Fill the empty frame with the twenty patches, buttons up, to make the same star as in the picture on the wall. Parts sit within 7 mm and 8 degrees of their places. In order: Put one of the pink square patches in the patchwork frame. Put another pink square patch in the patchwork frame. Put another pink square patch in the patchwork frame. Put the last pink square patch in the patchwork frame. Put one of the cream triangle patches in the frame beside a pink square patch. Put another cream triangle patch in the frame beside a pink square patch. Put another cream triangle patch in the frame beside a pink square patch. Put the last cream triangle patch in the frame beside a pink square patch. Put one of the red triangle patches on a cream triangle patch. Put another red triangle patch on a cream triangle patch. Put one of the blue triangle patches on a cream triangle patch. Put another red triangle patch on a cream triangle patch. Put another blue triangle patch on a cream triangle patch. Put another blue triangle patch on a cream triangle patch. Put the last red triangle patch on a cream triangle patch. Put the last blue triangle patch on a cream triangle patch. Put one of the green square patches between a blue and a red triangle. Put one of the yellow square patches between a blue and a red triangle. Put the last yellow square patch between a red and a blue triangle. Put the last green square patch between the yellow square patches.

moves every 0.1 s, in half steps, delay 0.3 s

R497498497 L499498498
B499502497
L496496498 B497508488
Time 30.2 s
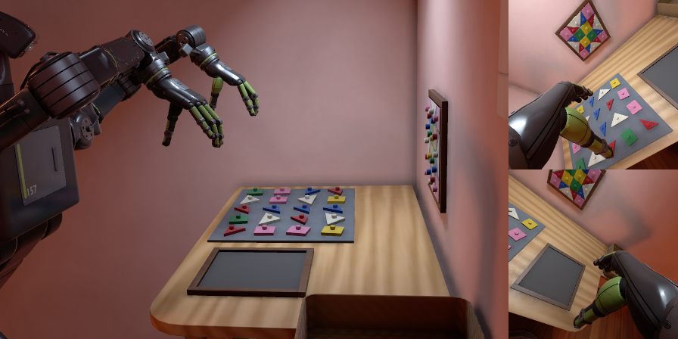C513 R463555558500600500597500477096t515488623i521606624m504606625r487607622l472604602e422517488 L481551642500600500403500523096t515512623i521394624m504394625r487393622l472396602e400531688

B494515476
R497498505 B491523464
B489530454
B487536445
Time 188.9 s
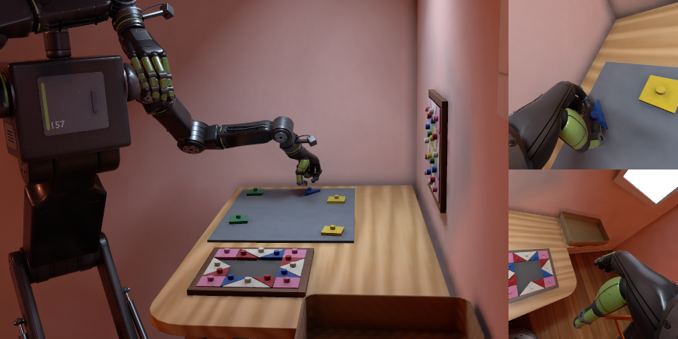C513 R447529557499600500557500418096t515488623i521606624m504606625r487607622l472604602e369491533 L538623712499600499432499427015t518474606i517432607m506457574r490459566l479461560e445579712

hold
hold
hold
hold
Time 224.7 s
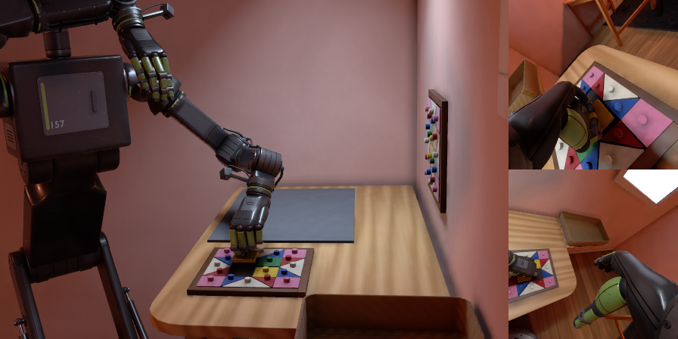C513 R447529557499600500557500418096t515488623i521606624m504606625r487607622l472604602e370491533 L488624568500600500543500590003t517467607i518442608m507455564r490457557l478459552e480583660

L498500501500498500500
L498504501500496500500
L498506501500496500500
L496508501
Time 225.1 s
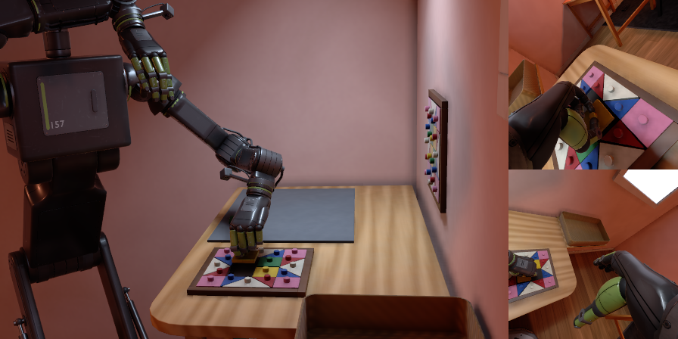C513 R447529557499600500557500418096t515488623i521606624m504606625r487607622l472604602e370491533 L488625568500600500542500591003t517467607i518442608m507456566r490458558l479459552e480583660

L496508501
L497508503
L497508503
L497506505
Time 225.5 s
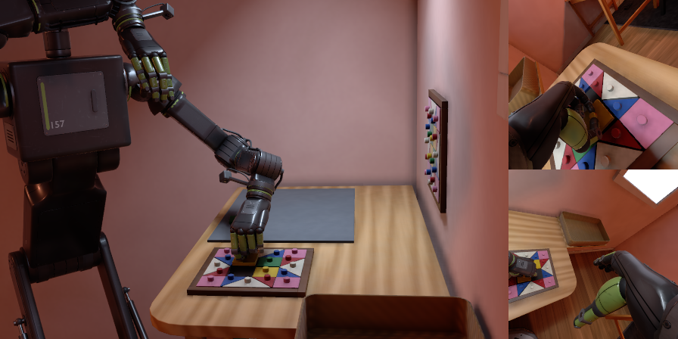C513 R447529557499600500557500418096t515488623i521606624m504606625r487607622l472604602e370491533 L488626568500600500541500591003t517467607i518442608m507456566r490458558l479459552e480584660

L495504507
L497502505
L497500503
L497500503
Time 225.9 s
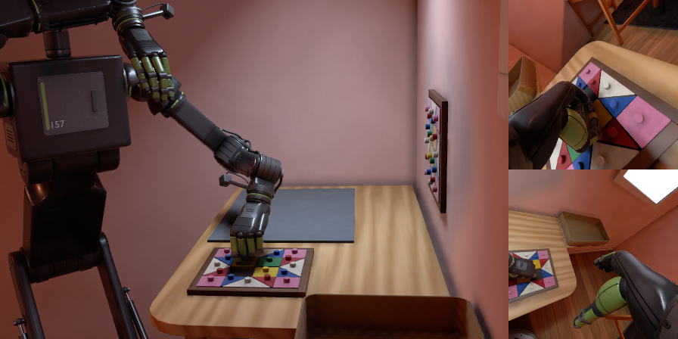C513 R447529557499600500557500418096t515488623i521606624m504606625r487607622l472604602e370491533 L488629569500600500541500591003t517467607i518442608m507456566r490458558l479459552e479584661

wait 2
Lt500498499i501503498
Lt500499500i500501500
Lt500501500i500499500
Lt500504501i499497500
Lt500506501i499493499
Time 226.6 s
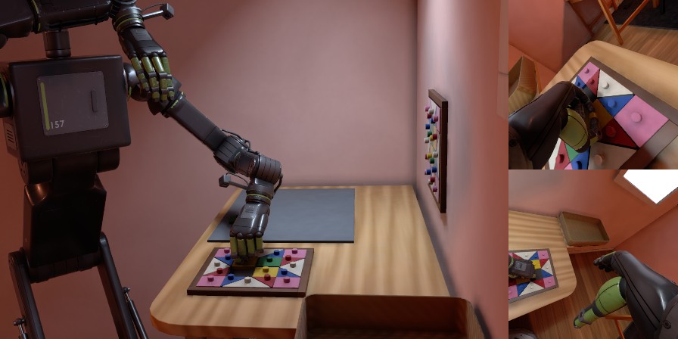C513 R447529557499600500557500418096t515488623i521606624m504606625r487607622l472604602e370491533 L488629570500600500541500591003t517467607i518442608m507456566r490458558l479459552e479584662

Lt500508501i499490499m500500504r500501504l500500502
L497496500t500504500i499493500m500500506l500500503
Lt500502499i500497500m499500506l500501503
L497494500t500499499m499500504r500500502l500500503
L498486501m500500503r500500502l500500502
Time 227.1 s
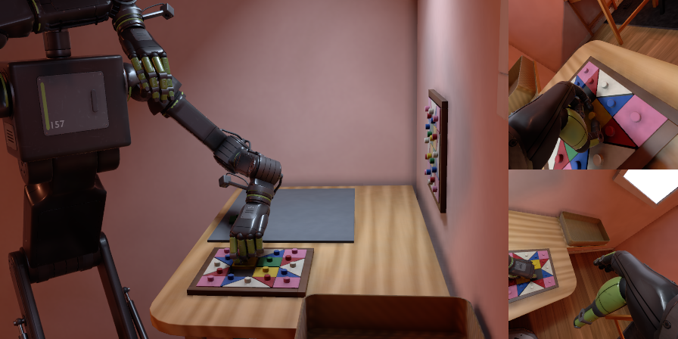C513 R447529557499600500557500418096t515488623i521606624m504606625r487607622l472604602e370491533 L488629570500600500541500591012t517473607i518435607m507456567r490458559l479459553e479584662

L498478504m500500502l500500502
L497470515500502500500r500500502
L496466532500504500500r500500502
L494470558500508500500l500501501
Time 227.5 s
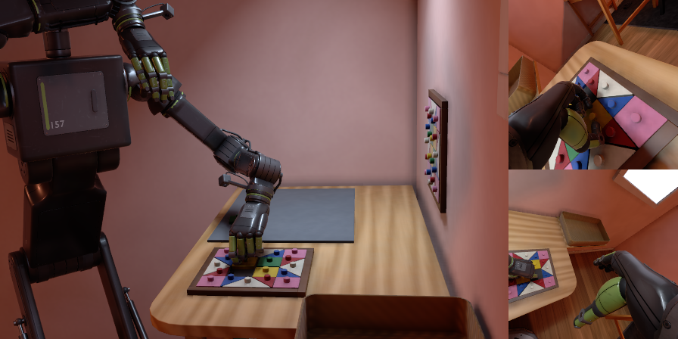C513 R447529557499600500557500418096t515488623i521606624m504606625r487607622l472604602e370491533 L488628570500600500541500591015t517474607i517432607m506456573r490459563l478459557e479584662

L493476579500512500500r500501501e504478570
L492486590500514500500r500501501
L492492596500514500500l501501501
L491494599500514500500
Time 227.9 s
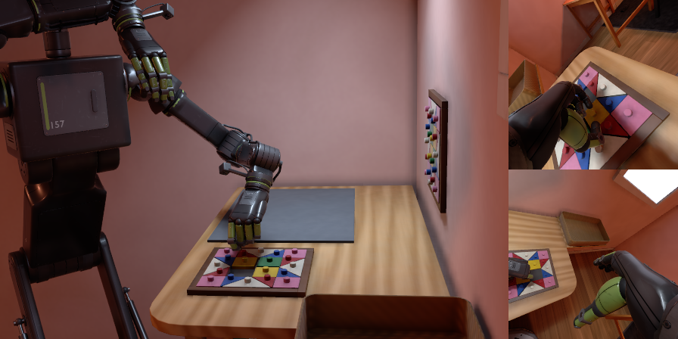C513 R447529557499600500557500418096t515488623i521606624m504606625r487607622l472604602e370491533 L487622577500600500544500590015t517474607i518432607m506456574r490459565l478460558e481581669

L491498599500514500500
L491500599501514502500e485446578
L490498597501514502500e477452572
L490498600503514500500e464464566
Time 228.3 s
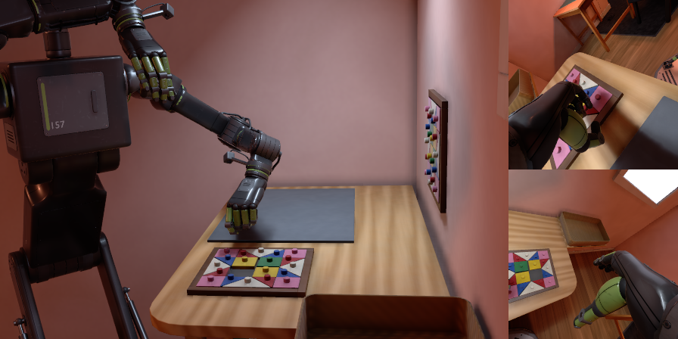C513 R447529557499600500557500418096t515488623i521606624m504606625r487607622l472604602e370491533 L486620598500600499553500585015t517474607i518432607m506456574r490460566l479461559e481572689

L490500600503514500500
L490500600500514500500
L489500598500514500500
L490506594503512500500
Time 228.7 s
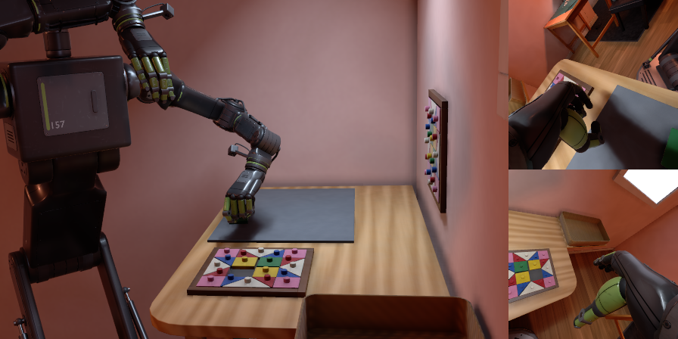C513 R447529557499600500557500418096t515488623i521606624m504606625r487607622l472604602e369491533 L484620619500600499563500578015t517474607i518432607m506456574r490460566l479461559e475561705

L491514583503512500500e444514529
L492522562503508500500e452526514
L494524539503504500500e468520506
L497514518e487508500
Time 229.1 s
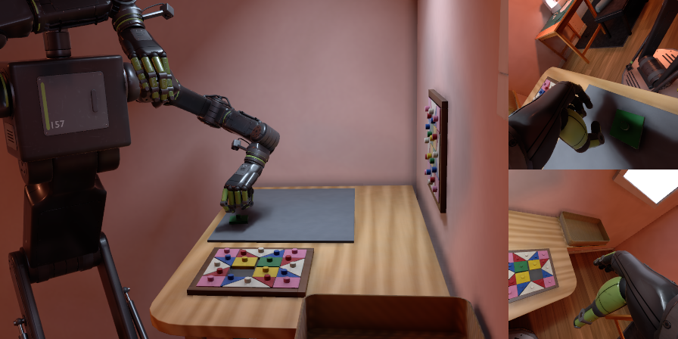C513 R447529557499600500557500418096t515488623i521606624m504606625r487607622l472604602e369491533 L482620640500600499570501571015t517474607i518432607m506456574r490460566l479461559e462560717

L498504507501502502500
hold
hold
hold
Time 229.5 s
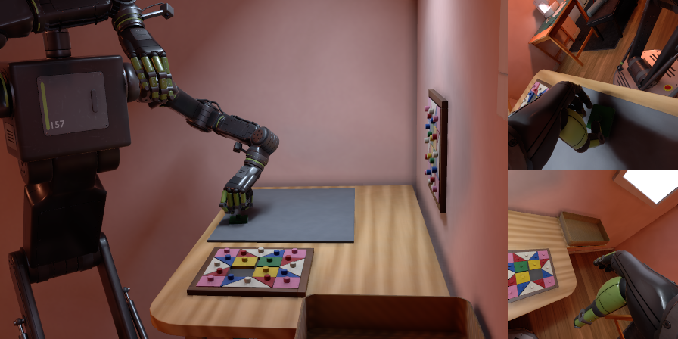C513 R447529557499600500557500418096t515488623i521606624m504606625r487607622l472604602e369491533 L482625650500600500573500568015t517474607i518432607m506456574r490460566l479461559e454564719

L499500498t500499500i500501500
L499510498t500495500i500505500
L499520498
L499516498i500505500
L497508500i500505500
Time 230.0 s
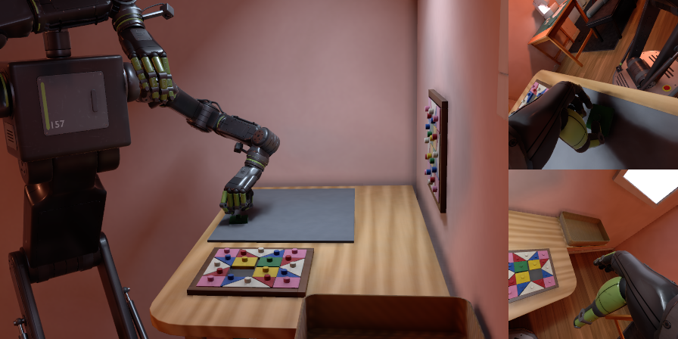C513 R447529557499600500557500418096t515488623i521606624m504606625r487607622l472604602e369491533 L482625650500600500574500567014t517473607i518432607m506456574r490460566l479461559e454564719

Lt500499500i500505500
Lt500503500i501505500
Li501505500
Lt500503500i501505500
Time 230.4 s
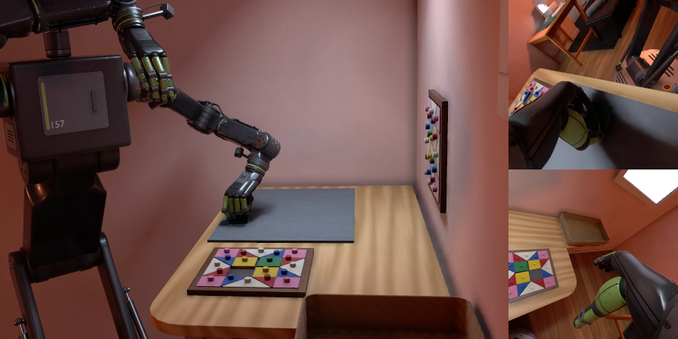C513 R447529557499600500557500418096t515488623i521606624m504606625r487607622l472604602e369491533 L482629650500600500574500567007t517469607i518438608m506456574r490460566l479461559e455565718

Li500505500
Li500505500
L497488500t500497499i500501499
L497478497t501494498i501502497m500500497r500500498l500500498
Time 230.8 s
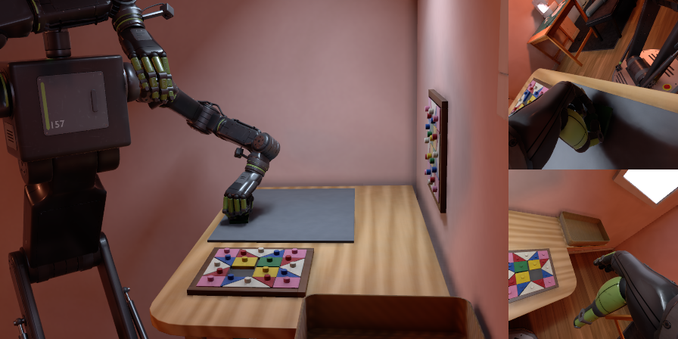C513 R447529557499600500557500418096t515488623i521606624m504606625r487607622l472604602e369491533 L482629650500600500574500567006t517471607i519444608m506456574r490460566l479461559e454565718

L500468484i501503497r500500497
L501462467t500495498i501506497m500500497l501500497
L501464442500502500500t500497498m500500497r500500497
L501472421500504500500m500500497r500500497l501499497
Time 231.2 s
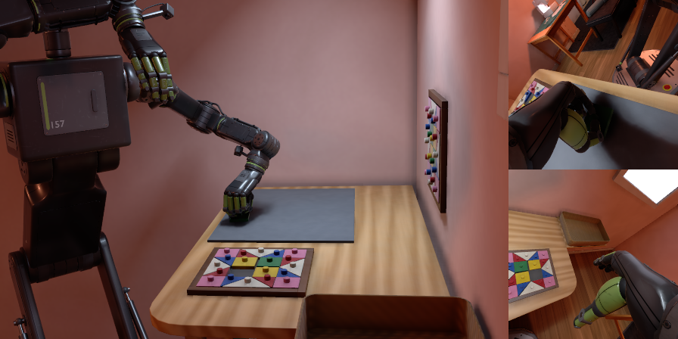C513 R447529557499600500557500418096t515488623i521606624m504606625r487607622l472604602e369491533 L482627650500600500574500568004t517470606i519445608m506456573r490460566l479461559e454564718

L503480407500504500500m500500497r500500497
L503488401499504498500e580490440
L504494402499504498500t499498498m500500497r500500497l500500498e573496434
L503496407500504500500e555516428
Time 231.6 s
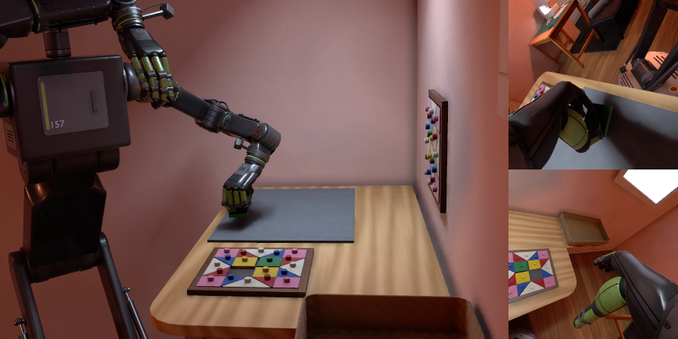C513 R446529557499600500557500418096t515488623i521606624m504606625r487607622l472604602e369491533 L482620638500600500575500566003t518468607i519444609m506456569r491460562l480461556e464563713

L501496405497504500500e533546418
L500498401497504500500m500499497r499499498l500499499e519562408
L499498396497504500500
L502496397499504498500
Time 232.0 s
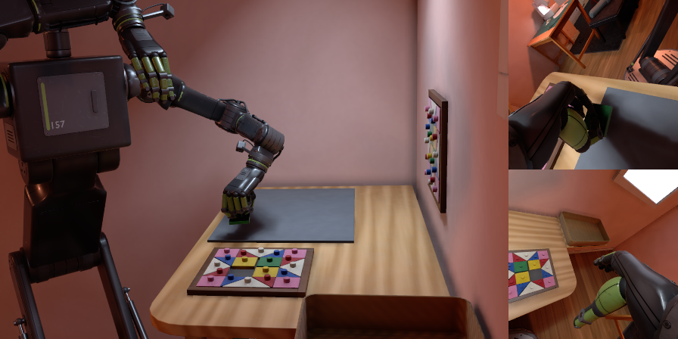C513 R447529557499600500557500418096t515488623i521606624m504606625r487607622l472604602e369491533 L483618617500600501577499564003t518468607i519444609m506456566r491460559l479460553e479564699

L502496399499504498500r500498499l500499499
L502496399499504498500
L502496399500504500500
L500496401499504498500
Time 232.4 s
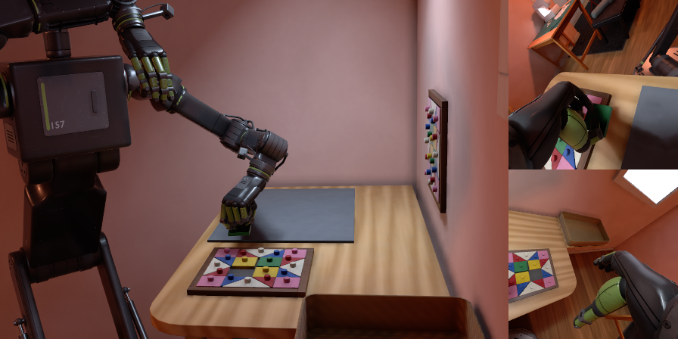C513 R447529557499600500557500418096t515488623i521606624m504606625r487607622l472604602e369491533 L484618595500600500579500562004t518468607i519444609m506455563r490460557l479459552e483576677

L500500406499504498500
L500506413499504498500
L500512432499504498500
L500520456
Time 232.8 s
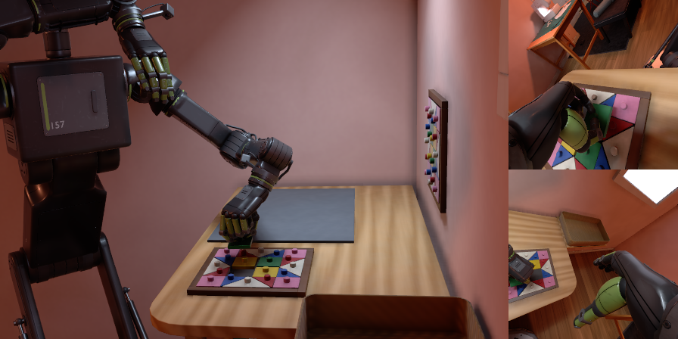C513 R447529557499600500557500418096t515488623i521606624m504606625r487607622l472604602e370491533 L485618572500600501581500559004t518468607i519444609m506455563r490458556l478458551e484580653

L498520478
L498516494
L498508501
hold
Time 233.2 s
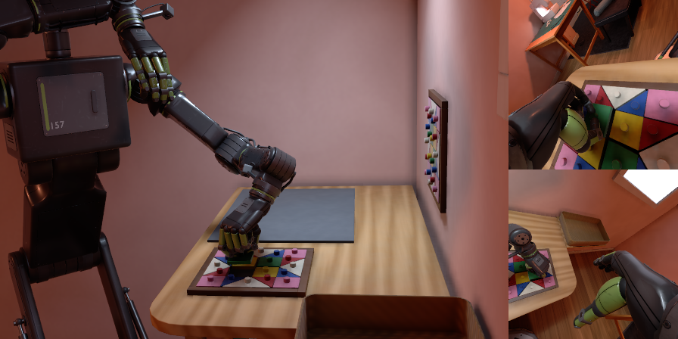C513 R447529557499600500557500418096t515488623i521606624m504606625r487607622l472604602e370491533 L486622557500600501582500557004t518468607i519444609m506455563r490458556l478458551e482579636

hold
L497498500
L497502500500502500500
L497506500500504500500
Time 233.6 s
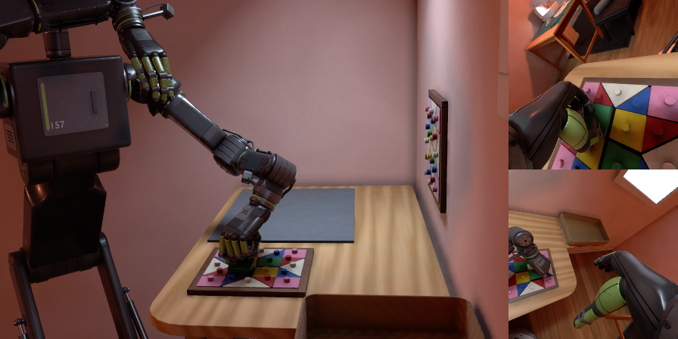C513 R447529557499600500557500418096t515488623i521606624m504606625r487607622l472604602e370491534 L486624556500600500582500557004t518468607i519444609m506455563r490458556l478458551e481580636

L497506500
L497506500
L497508500
L497510500t498498498r499499499
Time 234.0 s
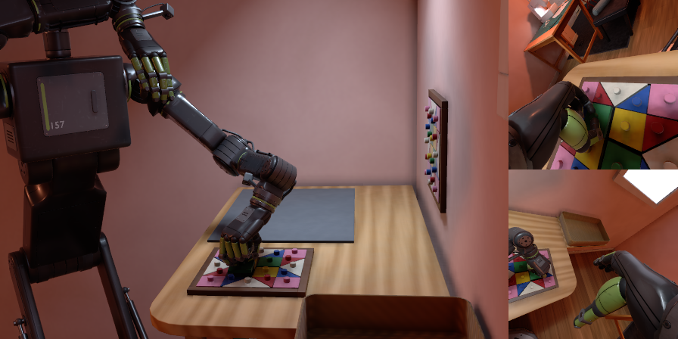C513 R447529557499600500557500418096t515488623i521606624m504606625r487607622l472604602e370491533 L486626556500600500583500556004t518468607i519444609m506455563r490458556l478458551e481580635

L496508501
L496506501
L497504500
hold
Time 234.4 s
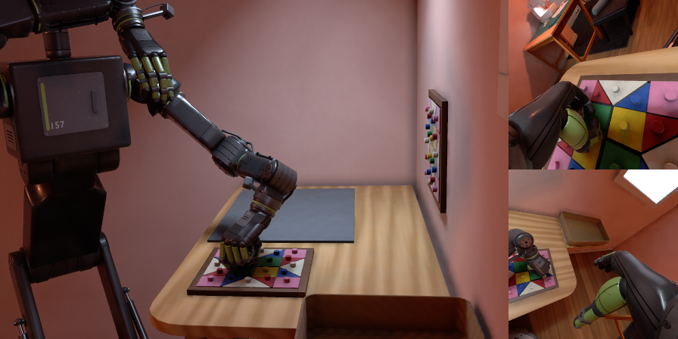C513 R447529557499600500557500418096t515488623i521606624m504606625r487607622l472604602e370491533 L486628556500600500583500556004t517468607i519444609m506455563r490458556l478458551e480580635

hold
Li501506496
Lt500499500i501503499
Lt500501500i500499500
Lt500503500i500497500
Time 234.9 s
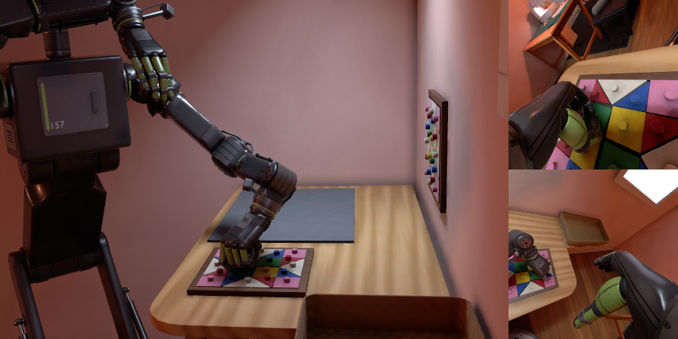C513 R447529557499600500557500418096t515488623i521606624m504606625r487607622l472604602e370491533 L486629556500600500583500556004t516468607i519444609m506455563r489457556l478458551e480580634

Lt500505500i499495500
Lt499509500i498487499m500501504r500501504l500502502
Lt500505499i499490499m500502507l501503503
Lt501500499i500495499m500502507r500502507l501502505
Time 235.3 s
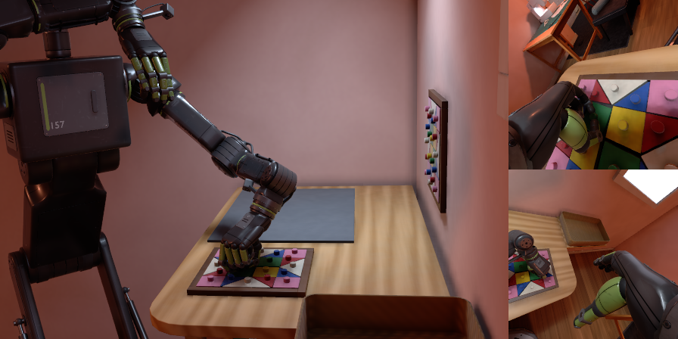C513 R447529557499600500557500418096t515488623i521606624m504606625r487607622l472604602e370491533 L486629555500600500583500556008t516471607i518441609m506455563r489457556l478458551e480580634

L498496501m500500506
L498488501m500499504r500500503
L498478501m500499503r500500502l500500502
L497464505r500500502
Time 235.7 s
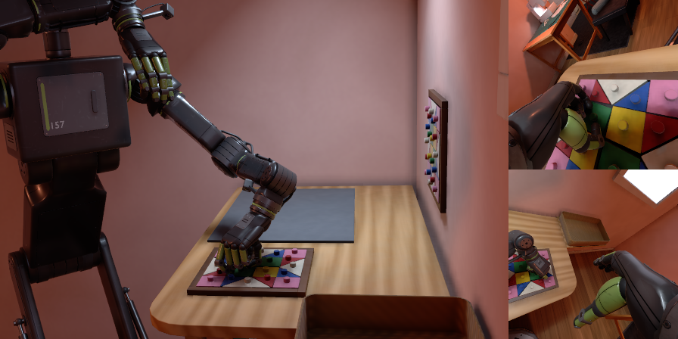C513 R447529557499600500557500418096t515488623i521606624m504606625r487607622l472604602e370491533 L486629555500600500583500556016t517475606i518432608m506458570r490459562l479461555e480580634

L495452512500496500500m500500501l500500502
L496440529500488500500r500500502
L495434546500480500500l501500502
L493430563500474500500
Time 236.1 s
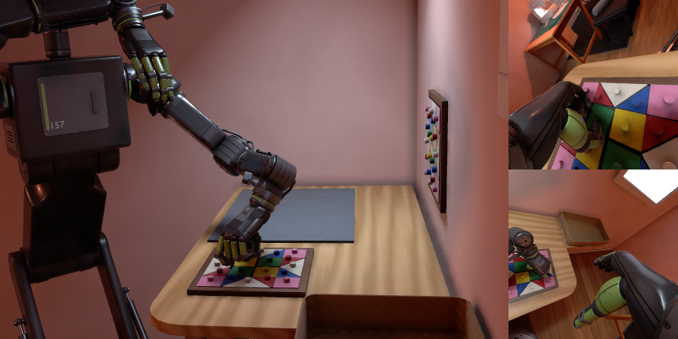C513 R447529557499600500557500418096t515488623i521606624m504606625r487607622l472604602e370491533 L486624556500600500583500556015t517474606i518432608m506456574r490459565l478461558e481580635

L492430575500470500500
L492436577501468502500
L491444576501468502500
L490456563500474500500
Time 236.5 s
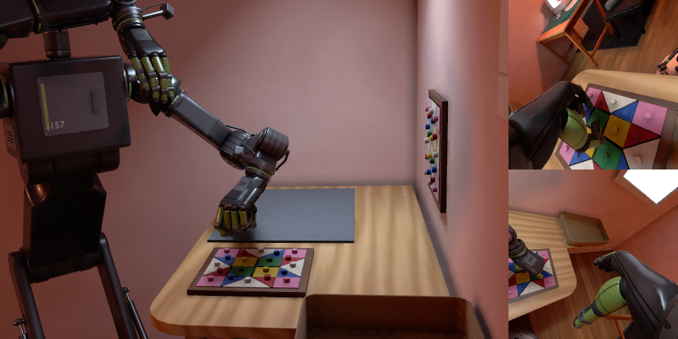C513 R447529557499600500557500418096t515488623i521606624m504606625r487607622l472604602e370491534 L485609568501600500572500569015t517474606i518432608m506457574r490459566l479461560e484579649

L491468549500480500500
L496480532501486502500
L498488520501492502500
L498494510500496500500
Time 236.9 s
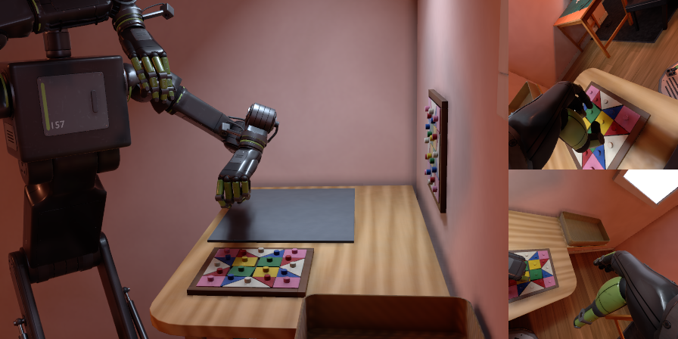C513 R447529557499600500557500418096t515488623i521606624m504606625r487607622l472604602e370491533 L483598583501600500556500583015t517474606i518432608m506457574r490459566l479461560e486575669

hold
hold
hold
hold
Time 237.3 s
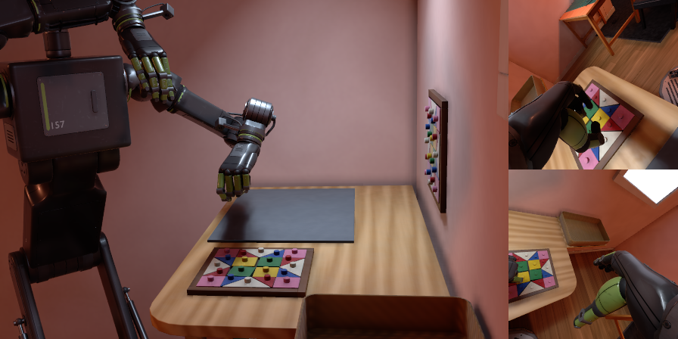C513 R447529557499600500557500418096t515488623i521606624m504606625r487607622l472604602e369491533 L483597587500600500551500586015t517474606i518432608m506457574r490459566l479461560e486573675

hold
hold
hold
hold
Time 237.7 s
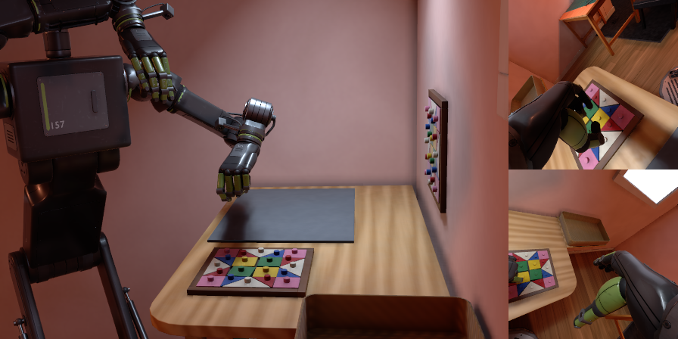C513 R447529557499600500557500418096t515488623i521606624m504606625r487607622l472604602e369491533 L483597587500600500551500586015t517474606i518432608m506457574r490459566l479461560e486573675

hold
hold
hold
hold
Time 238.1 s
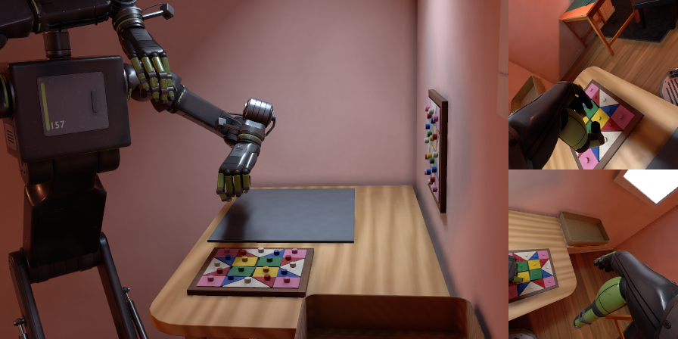C513 R447529557499600500557500418096t515488623i521606624m504606625r487607622l472604602e370491533 L483597587500600500551500586015t517474606i518432608m506457574r490459566l479461560e486573675

done
